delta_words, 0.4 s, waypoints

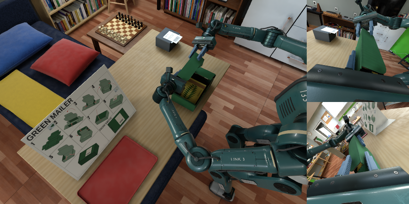R 212 697 707, -54 24 -81, -67 45 58, 41. L 145 730 628, 53 25 81, 83 -1 -55, 15. Base. Camera 1704, 0 85 53, 100 0 0

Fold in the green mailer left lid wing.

R right 1 down 6 near 2 tipright 1 close 2 L left 13 down 13 near 20 tipaway 0 open 10 B500500500
